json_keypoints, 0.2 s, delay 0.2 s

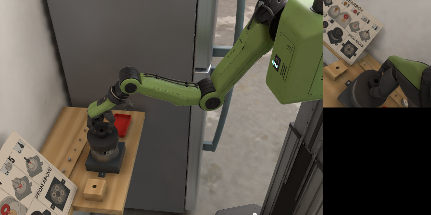R 622 -187 153, 3 2 -100, 99 -13 3, 20, tips 16 22 124, 15 70 125, 6 43 65, -10 41 57. Camera 570 655 951, -14 -75 -65, -98 19 -1
{"arm": {"points": [618.6, -189.3, 272.5, 602.5, -184.6, 152.0, 642.2, -189.6, 153.1], "thumb": [15.6, 21.5, 124.3], "index": [15.4, 69.7, 125.0], "middle": [6.5, 43.5, 64.9], "ring": [-9.9, 41.3, 57.4]}}

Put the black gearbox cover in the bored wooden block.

{"arm": {"points": [638.4, -140.2, 317.1, 628.4, -133.2, 197.1, 653.4, -133.7, 197.5], "thumb": [16.5, 40.1, 120.3], "index": [17.6, 52.0, 120.2], "middle": [6.5, 44.5, 63.1], "ring": [-9.9, 42.5, 55.9]}}
